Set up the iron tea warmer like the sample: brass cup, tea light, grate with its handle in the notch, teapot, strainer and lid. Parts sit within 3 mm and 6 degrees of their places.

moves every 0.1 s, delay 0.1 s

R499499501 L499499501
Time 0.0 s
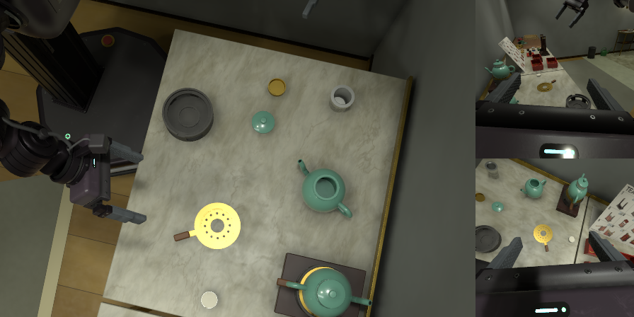C579 R463748284566573483512468406110e347718282 L525766380454507412412512547110e490762476

B500497501
B501488504
B503475507
B505464510
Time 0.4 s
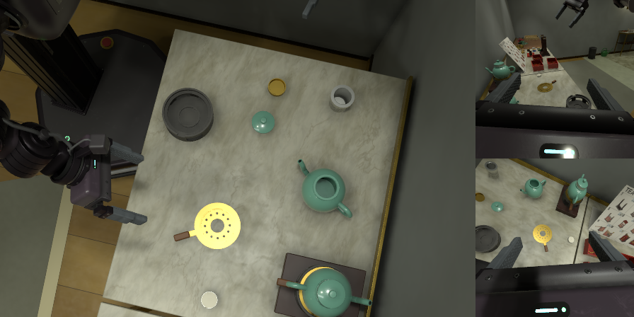C579 R463747282566573484513467406110e347718280 L525766379454507411412512546110e489762474

B506455513
B507449515
B507445516
B507445516
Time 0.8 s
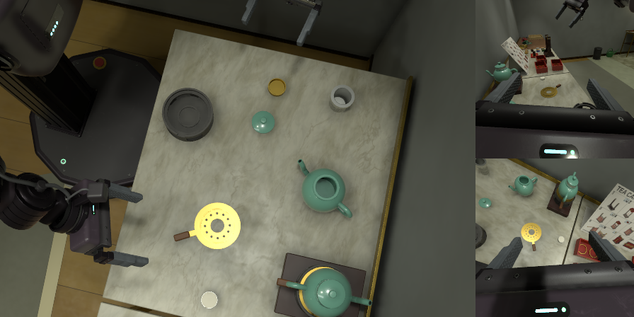C579 R464748263567573487517468407110e348717260 L521766362458507409410512542110e483762459

B507447515
B506450515
B504458511
B502468508
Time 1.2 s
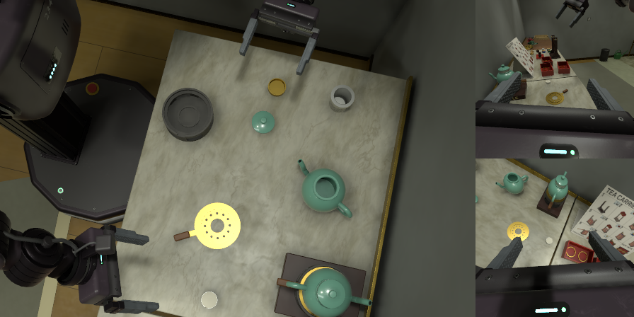C579 R467748244567573490521468408110e349717235 L520766346463507407408512538110e474762440

B500479505
L501502505 B499491502
hold
hold
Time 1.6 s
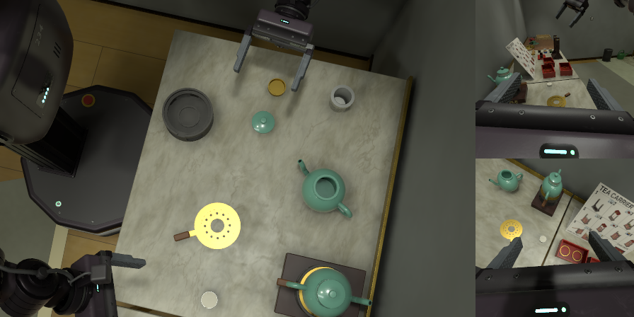C579 R467748237567573491523468408110e350717224 L518766340464507407408512537110e471762432

hold
hold
hold
hold
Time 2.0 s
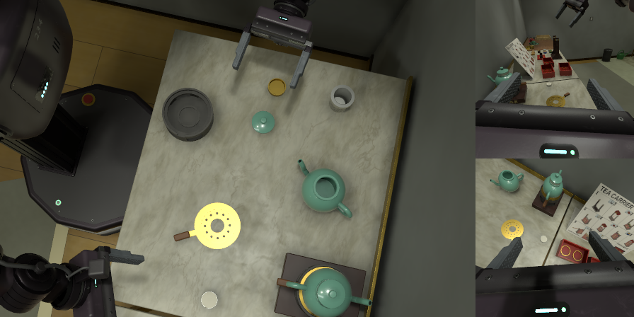C579 R466747238568573491523468408110e349717225 L518766341464507407408512537110e471763432

R497501499
hold
L496499500
L497500499500500500462
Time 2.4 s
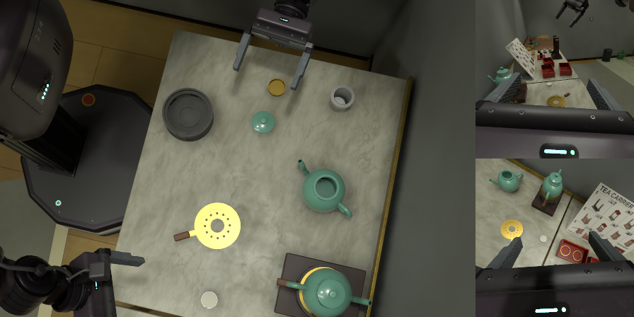C579 R466748238567573491523468408110e349717225 L518766341464507407408512537110e471763432

L499505501502498499500
L500512504505495499500e495497511
L500521509508491499500e488497522
L501528514511489498500e482496526
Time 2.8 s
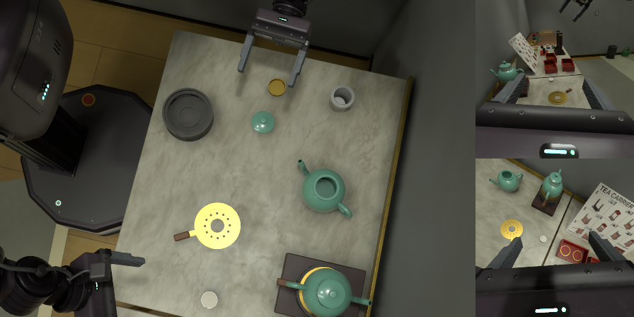C579 R467748238567573491523468408110e349717225 L518768342467511406407511534095e469763435

L502532516512487498500e482495525
L503533515513487499500e482497520
L503534515513487499500
L504534515513487500500
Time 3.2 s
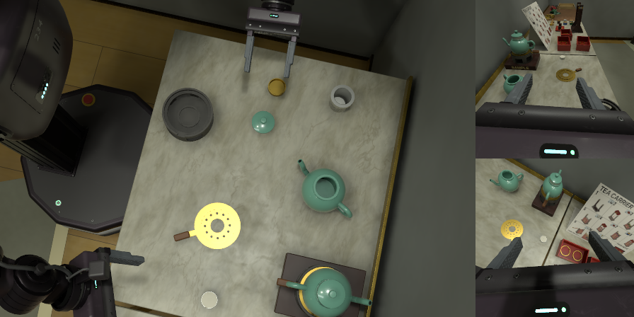C579 R466748238568573491523468408110e349717225 L520784349488531406402508516072e460762447

L504534515513487501500
L503534516513487501500
L502535516513487502500
L503535516513487502500
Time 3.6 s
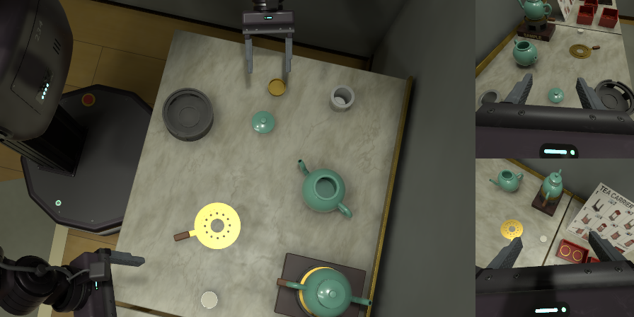C579 R466748238567573491523468408110e349717225 L522798356503547412400506499072e452761453

L503535515513488503500
L503534514512488503500
L504535514512487504500
L504535513512487505500
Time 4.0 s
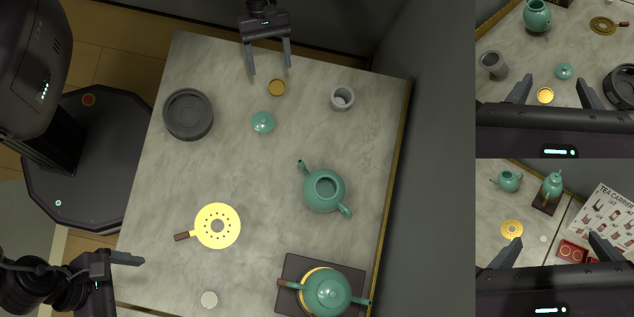C579 R466748238567573491523468408110e349717225 L525816364518565426402503479072e449761455

L503535510512488505500e504515488
L503534508512489505500e506518485
L502527503509491504500
L502517499506494503500
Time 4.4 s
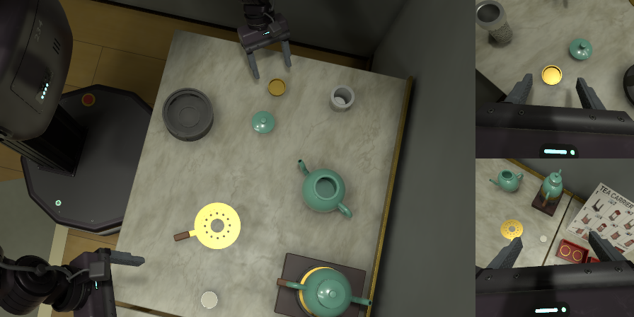C579 R466748238567573491523468408110e349717225 L527831368524578443408500462072e449766452

L501508498
L500502498501499500500
hold
hold
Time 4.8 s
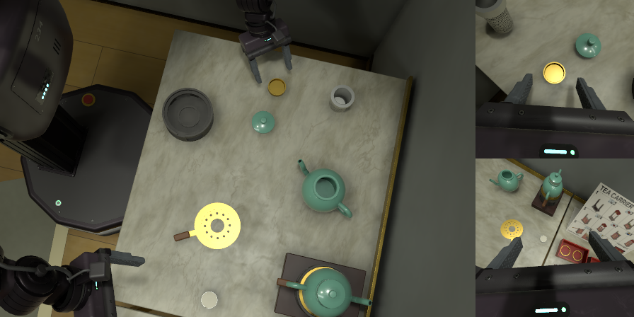C579 R466748238567573491523468408110e349717225 L528835367525581447409500458072e451768450

L498499500
hold
L500502497
L502509492
L504516488
L505518487
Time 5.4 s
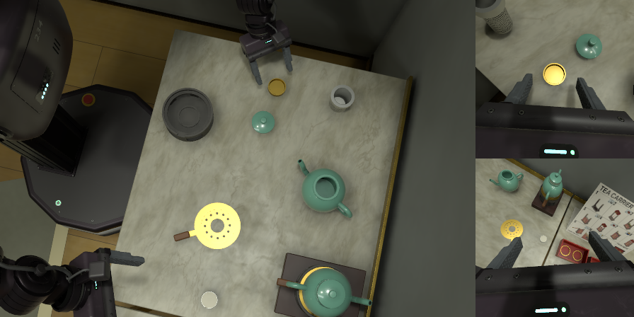C579 R466748238567573491523468408110e349717225 L528836366525581447409500458072e452770448

L504515488500500500471
L502510492
L500505496500500500500
hold
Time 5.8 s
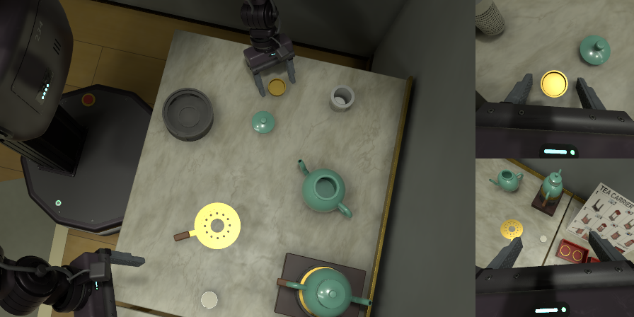C579 R466748238567573491523468408110e349717225 L531843361524581447409500458072e454773443

hold
L499500500500500500493
hold
L498499500
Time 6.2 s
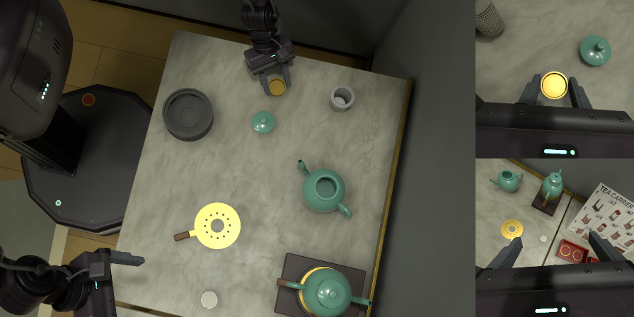C579 R466748238567573491523468408110e349717225 L531844361524581446409500458045e454774443

L497491499
L494481498
L482474494500501500500
L467472488500502500500
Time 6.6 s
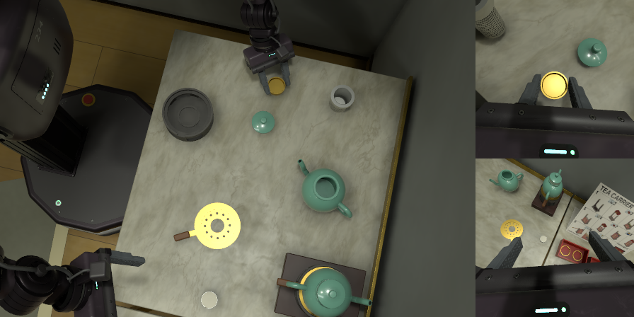C579 R467748238567573491523468408110e349717225 L530840361524581446409500458045e454772444

L457475485500502500500
L453479483500502500500
L452484482500503500500
L451486482
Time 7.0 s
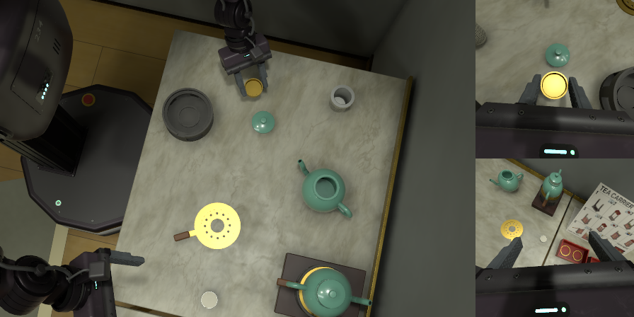C579 R466748238567573491523468408110e349717225 L513829355523581446408500461045e449769450

L450489482500502500500
L450492482500502500500
L450496482500502500500
L452502483500502500500
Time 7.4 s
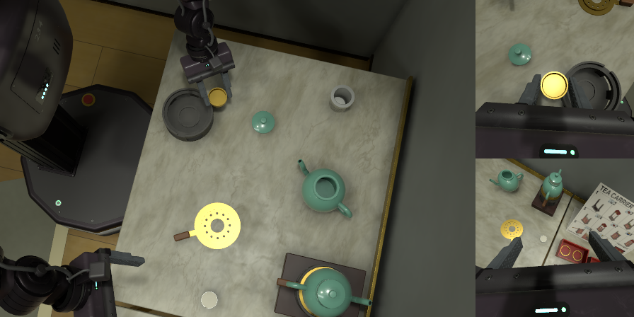C579 R466748238567573491523468408110e349717225 L491824347521581445407500464045e445768454

L465508487500502500500
L479512492
L490510496500501501500
hold
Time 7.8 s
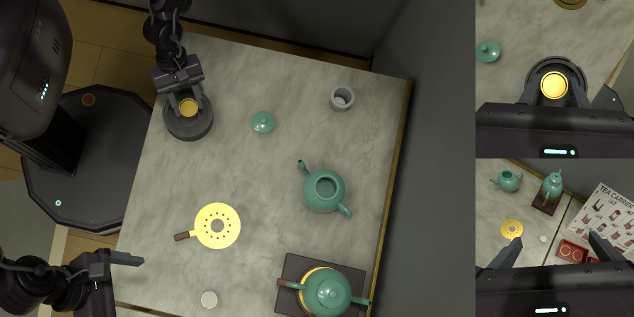C579 R466748238567573491523468408110e349717224 L476827342520581445406500466045e442771453

hold
hold
L499500500500500499500
hold
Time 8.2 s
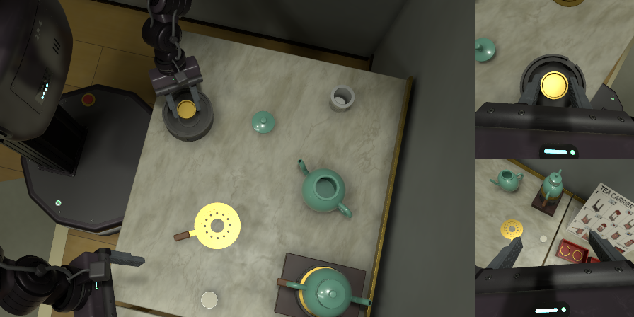C579 R466748238567573491523468408110e349717224 L475828341519581445406499466045e441772453

L499506499
L500514498
L499519498
L499521499
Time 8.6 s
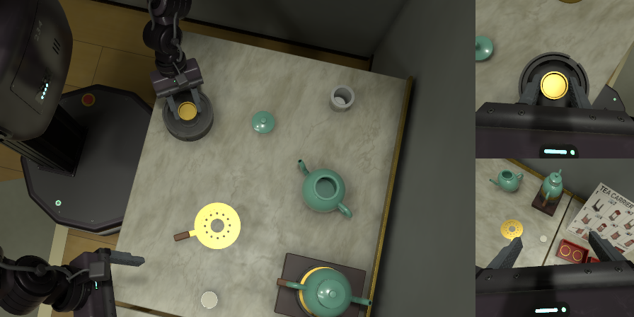C579 R466748238567573491523468408110e349717224 L476832341520581445406500466045e440773453

L499518500e493507497
L498513500
L498509500
L499506499
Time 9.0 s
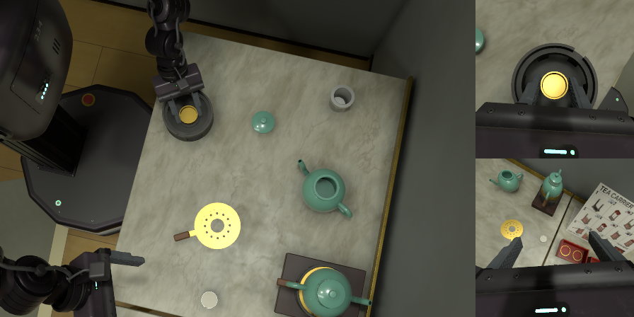C579 R466748238567573491523468408110e349717225 L476839341520581445406500466045e437775452

L499504499
hold
hold
R499511498501502500460 L499500500500500500510
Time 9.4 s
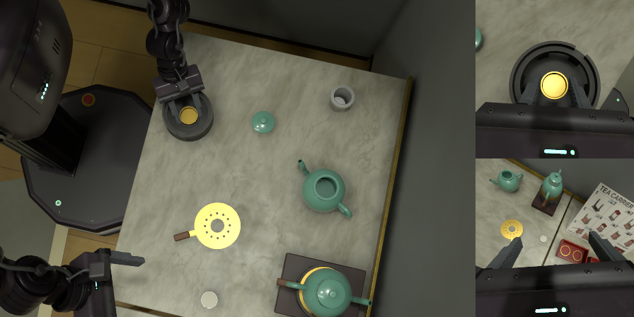C579 R466748238567573491523468408110e349717225 L476841341520581445406500466045e437776452

R501522498502503501460 L499500499500500500507
R503535497504505501460 L499500499
R504545496505507501500
R505549496505508501500
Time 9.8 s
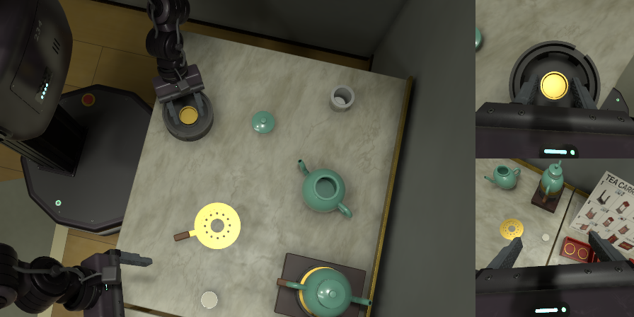C579 R468757238566575490519471406110e349716224 L476841341520581445406500466055e437776452

R505550497505508501465
R505550497505507501500
R506550496505507501500 L499499500
R506550496506508500500 L499490500
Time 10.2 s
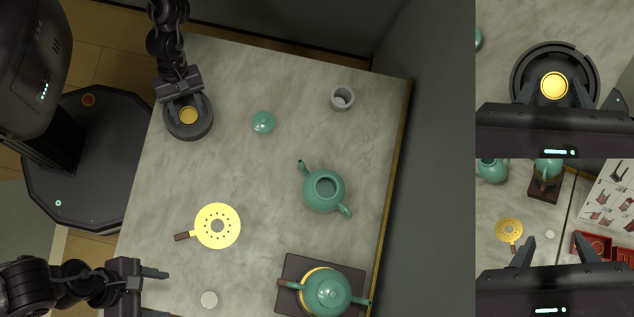C579 R471782236563577489507480402064e355716222 L476841341520581445406500466052e437776452

R506550496506508500500 L499479499
R507550496505508500500 L501471499500499500500
R508550496505508500500 L505467500500498500500
R508549496506507500500 L519465500500496499500
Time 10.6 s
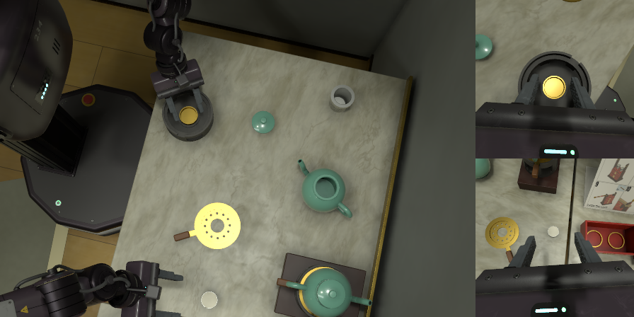C579 R475804235561578487494488401064e364721217 L476831341520581445406500465052e439773453

R509548496506507500500 L533464499499493499500
R511547496505507500500 L540467499499492500500
R511544497505507500500 L544471500499493500500
R509533497504506499500 L546473500499493499500
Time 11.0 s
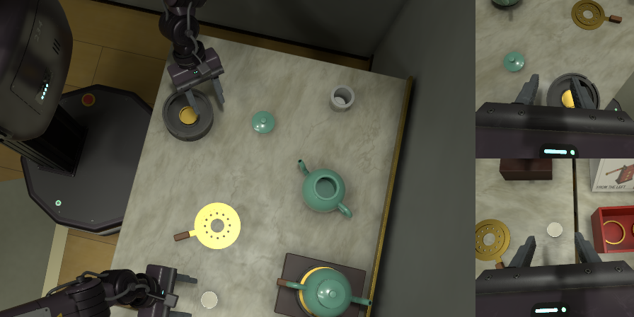C579 R480826233559580488483497401064e375732214 L492816342526580446410500456052e447771450

R507520497502504499500 L546474501500492499500
R503510499 L546475500499492499500
L544478500499493499500
L534484500500494500500
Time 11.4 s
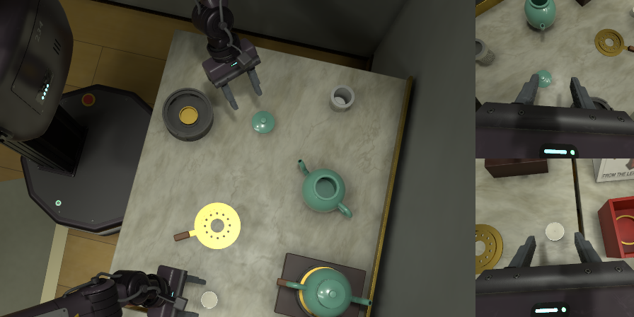C579 R484834233559580487478500402064e380739213 L510806342533579448415500447052e457770443

L522489500500496500500
L510494500
hold
hold
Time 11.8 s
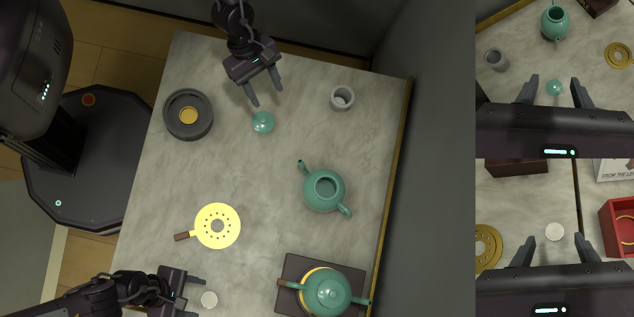C579 R484834233559580487478500402064e380739213 L522800342535579450418500442052e463768439

L498500499
hold
hold
R498501498 L498500499
R497501498 L497500498
